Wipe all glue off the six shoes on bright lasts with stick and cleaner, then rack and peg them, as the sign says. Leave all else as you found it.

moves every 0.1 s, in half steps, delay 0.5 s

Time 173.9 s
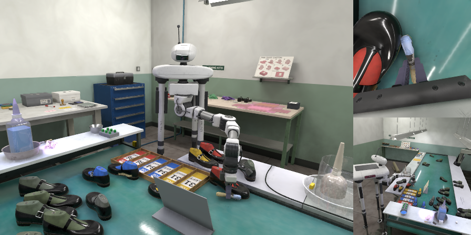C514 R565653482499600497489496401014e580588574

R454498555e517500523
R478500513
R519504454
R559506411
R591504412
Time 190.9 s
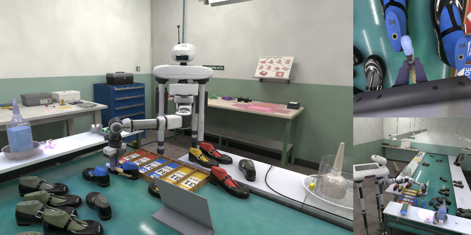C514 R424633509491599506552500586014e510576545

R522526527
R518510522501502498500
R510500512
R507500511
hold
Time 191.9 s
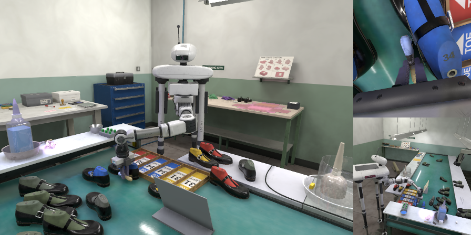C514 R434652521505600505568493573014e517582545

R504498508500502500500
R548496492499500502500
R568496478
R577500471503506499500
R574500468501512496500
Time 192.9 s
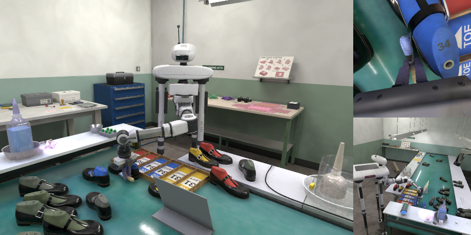C514 R437651519505600506570493571014e520582545

R511500489503500497500
R448500508501508498500
R391500534498514499500
R362502555
R376504558
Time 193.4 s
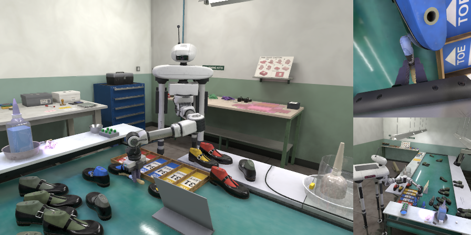C514 R452652512505600506565492575014e530581546

R435502542
R499498521e513508500
R547496494501498503500
R568498478
R578498469503506499500
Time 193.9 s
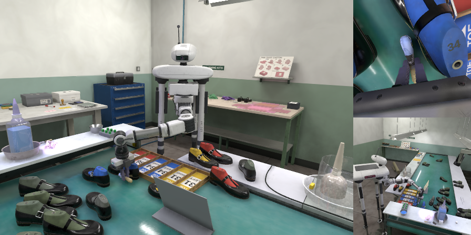C514 R432652519507600506570490570014e516582545

R576500469501512498500
R569502470501508496500
R561502474501500496500
R556502481501492496500
R554500488501488498500
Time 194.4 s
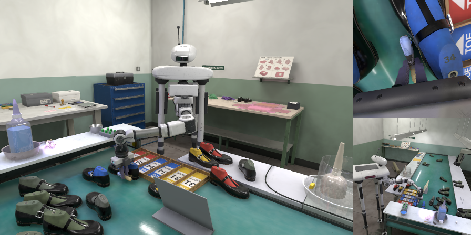C514 R435652520505600506569492572014e516583545

R538500489501492498500
R512502490
R450502509503510497500
R392500532501514498500
R364502554
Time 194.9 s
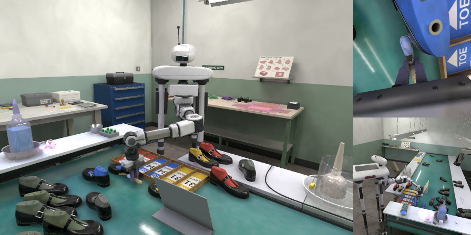C514 R448651513505600506568492573014e528582546

R378504559
R434502544499500502500
R497498520
R548496492
R570498477
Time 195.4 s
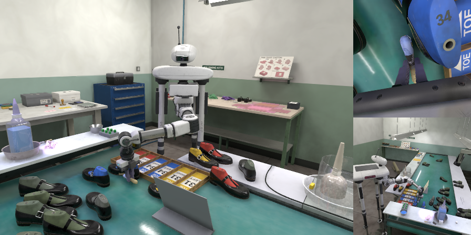C514 R439652516507600507570490571014e522582545

R580500470503506499500
R576502469503512497500
R566502471501508496500
R560502476501500496500
R558500481501490498500
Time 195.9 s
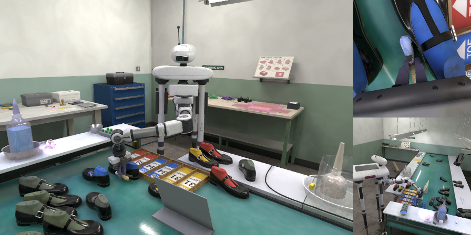C514 R432651522505600505569492572014e513582545

R554500486501488498500
R539502487501492498500
R512502490503500499500
R452502510503508499500
R391500534501514498500
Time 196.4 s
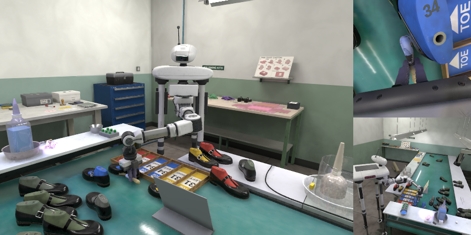C514 R447651514505600506569492572014e526581546

R363504553
R376504558
R437502543499500502500
R494498521
R518498504499500502500
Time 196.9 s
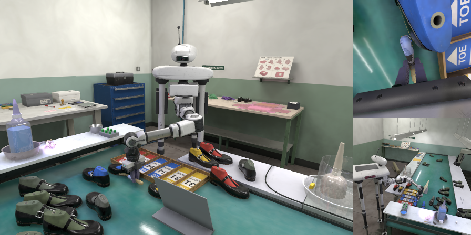C514 R450652512506600507567491574014e528582546

hold
R505500504
hold
R510500502
R538502491503502499500
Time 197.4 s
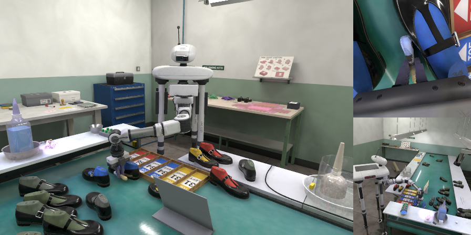C514 R428652523506600506570492571014e510582545

R568504478
R582504469501506498500
R580504468501512496500
R571502471501508496500
R563502474503500497500
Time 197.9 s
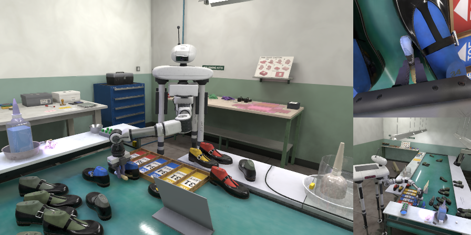C514 R429652523505600506569492572014e512582545

R558502481501492496500
R555502489501490496500
R540500489501492498500
R514502490503500499500
R452502510501510498500
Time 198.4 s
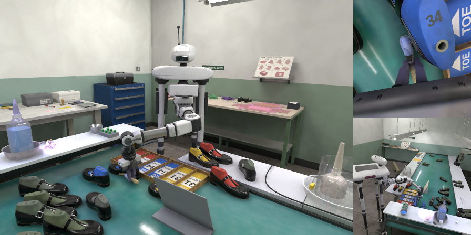C514 R445652515505600505570492571014e525581546

R392500532501514498500
R364502554
R376504558500504500500
R435502542
R499498521
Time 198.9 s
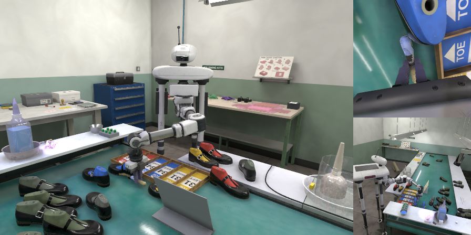C514 R453652511505600507566491575014e531581547

R550496493499498502500
R570498479
R580500470503506499500
R578502467501512496500
R571502471501508496500
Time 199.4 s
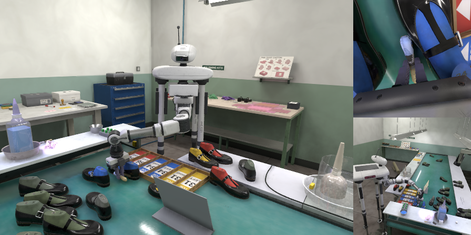C514 R428653523507600506570491570014e509582545

R562502476501500496500
R560502482501492496500
R556500487501490496500
R541500488503494499500
R514502490
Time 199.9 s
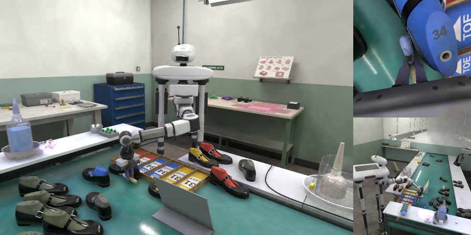C514 R441652517505600506571492570014e522581545

R452502510501510498500
R394500533499514497500
R364502554
R376504556
R435502542
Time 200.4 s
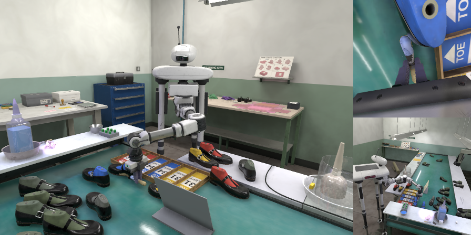C514 R453652511505600506565492576014e531581547

R499498521
R549496495
R570498479502500501500e564502500
R581500471503508499500
R578502467503514497500
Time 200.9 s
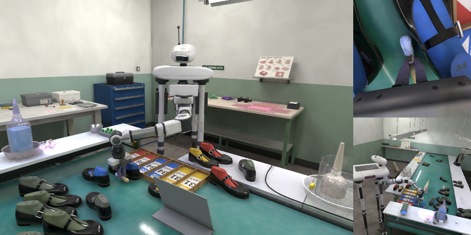C514 R428653522507600506570490571014e511581545

R571500471501510496500
R562502476501500496500
R560502482501492496500
R556502487501488496500
R543502488
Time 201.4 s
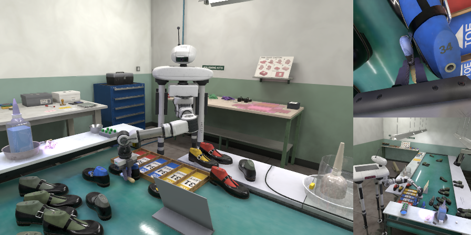C514 R440652518505600506570493571014e520582545

R514502490
R453500510503510499500
R394500533500514500500
R364502554
R376504558500504500500
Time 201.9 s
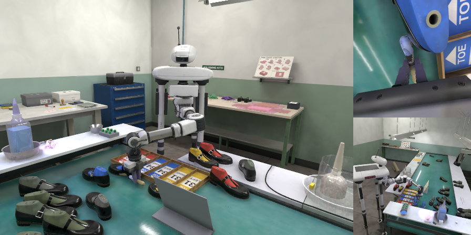C514 R453652512505600506565492576014e530581546

R435502542
R494500521
R519498505
hold
R507500505
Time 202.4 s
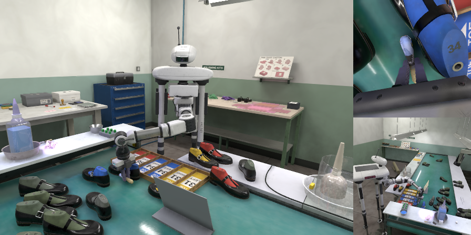C514 R433653519507600506570491571014e517581545

hold
R512500502
R538500491
R568500478501502498500
R584500470501506498500
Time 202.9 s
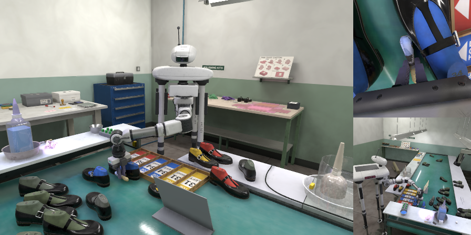C514 R429652523505600506569492572014e512582545

R580502468501512496500
R569502470
R563502474503502497500
R560502482501492498500
R556502487501488496500
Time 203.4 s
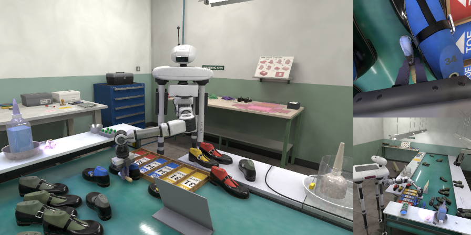C514 R437652519505600505568493573014e517581545

R540502489501492496500
R514502490503500497500
R453500510501510498500
R394500533500514500500
R364502554
